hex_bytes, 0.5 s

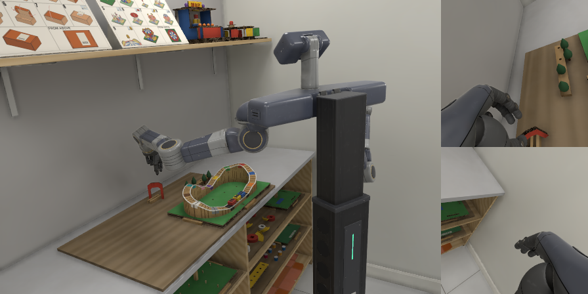R 632 552 1724, 1 100 0, 10 0 99, 96, tips 15 -12 123, 21 106 124, 4 106 125, -13 107 122, -28 104 102. L -343 560 1582, 2 100 0, -3 0 -100, 24, tips 15 -27 124, 24 -66 125, 6 -66 125, -10 -40 66, -21 -39 60. Base. Camera 725, -2 28 96, 100 8 0

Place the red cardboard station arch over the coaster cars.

8008008008008008000008008008008008008008008008008008008008008008006CA78A9118047DA6EBBFA800800800800800800800800800800800800800800800800800800
